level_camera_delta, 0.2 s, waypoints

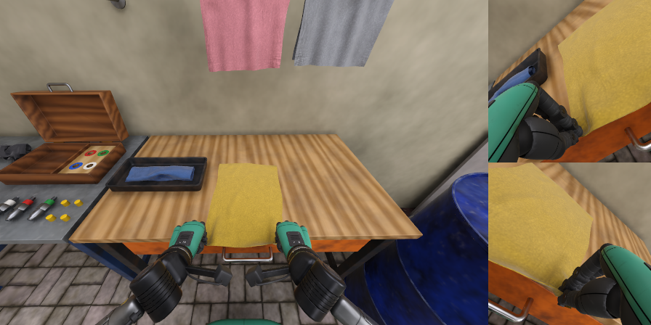R 106 490 207, 1 98 21, 0 -21 98, 0, tips 16 44 125, 22 52 126, 8 49 127, -12 47 122, -28 49 109. L -122 488 208, 1 98 21, 1 21 -98, 0, tips 13 -45 123, 22 -48 125, 6 -51 128, -13 -47 122, -28 -49 110. Base. Head 0 34. Camera 1312, 0 65 76, 100 0 0

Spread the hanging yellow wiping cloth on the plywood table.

R500503507499500500500t503538481i497478491m497487493l500501500 L500503507499500500501t506469483i497518492m499513492r500500500l500500500 B502500500
